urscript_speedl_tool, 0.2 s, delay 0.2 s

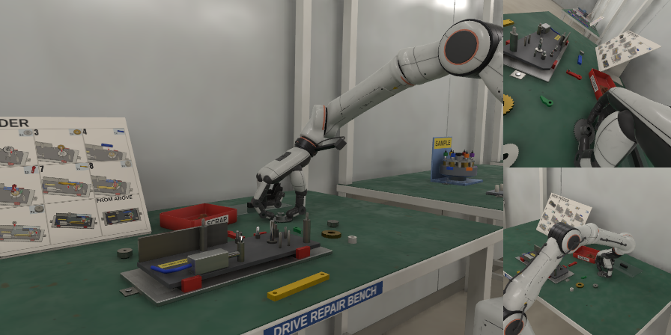R 75 259 1036, -1 100 -1, -95 -1 -32, 17, tips 25 39 155, 24 94 156, 9 62 105, -14 57 94, -30 55 84. Camera 259, 0 12 99, 100 0 0

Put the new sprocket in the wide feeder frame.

speedl(in_tool([0.000, 0.000, -0.015, 0.00, 0.00, 0.00]), a=5)
rq_move(223)
set_thumb([0.000, 0.000, 0.000])
set_index([0.000, 0.000, 0.000])
set_middle([0.000, 0.000, 0.000])
set_ring([0.000, 0.000, 0.000])
set_little([0.000, 0.000, 0.000])
